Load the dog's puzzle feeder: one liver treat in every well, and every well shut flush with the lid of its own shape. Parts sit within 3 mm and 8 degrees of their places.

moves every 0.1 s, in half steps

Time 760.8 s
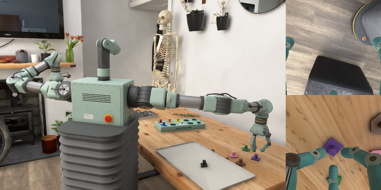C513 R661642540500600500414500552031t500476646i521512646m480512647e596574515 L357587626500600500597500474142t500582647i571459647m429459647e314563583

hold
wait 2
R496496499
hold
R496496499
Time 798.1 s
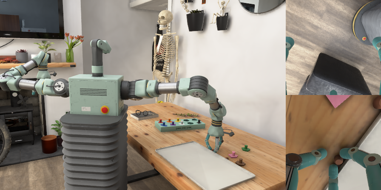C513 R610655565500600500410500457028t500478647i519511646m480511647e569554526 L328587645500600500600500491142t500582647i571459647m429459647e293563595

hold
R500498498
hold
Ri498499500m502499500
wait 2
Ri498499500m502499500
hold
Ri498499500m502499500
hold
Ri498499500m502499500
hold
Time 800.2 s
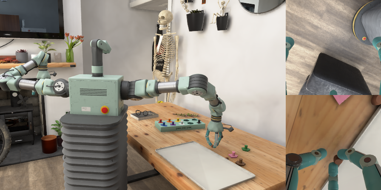C513 R610647569500600501410500457022t500478647i515508647m484509647e569551526 L328587644500600500600500491142t500582647i571459647m429459647e293563595

R480454617e528496556
R478474630e534510567
R479486634e538524577
R478492632e536530579
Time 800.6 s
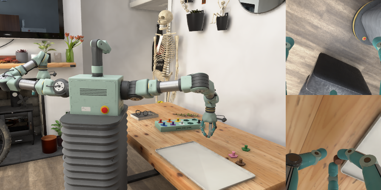C513 R606641591500600500410500456022t500478647i515508647m484509647e574551537 L328587645500600500600500491142t500582647i571459647m429459647e293563595

R478496632e535538587
R477496634e532544590
R475498634e529556596
R477496634
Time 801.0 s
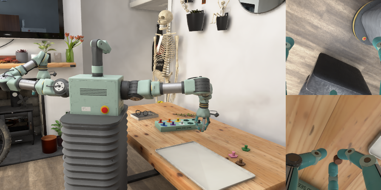C513 R602641615500600500410500457022t500478647i515508647m484509647e580559552 L328587645500600500600500491142t500582647i571459647m429459647e293563595

R477498634
R476498632
R477498634
R477498634
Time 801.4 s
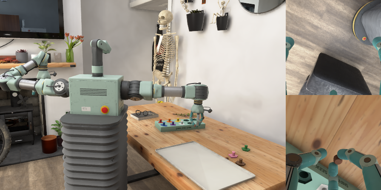C513 R599641636499600500410500457022t500478647i515508647m484509647e582571571 L328587645500600500600500491142t500582647i571459647m429459647e293563595

R477498634
R476498632
R476498632
R477500628
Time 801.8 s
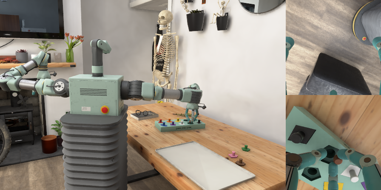C513 R596641660499600500410499457022t500478647i515508647m484509647e579580594 L328587645500600500600500491142t500582647i571459647m429459647e293563595

R480504619
R485512588
R491516552
R495514519
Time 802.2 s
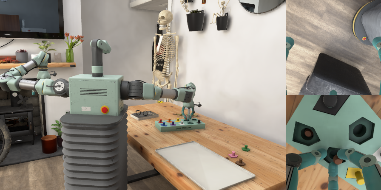C513 R592643681499600500410499457022t500478647i515508647m484508647e571583613 L328587645500600500600500491142t500582647i571459647m429459647e293563595

hold
R500500498
hold
hold
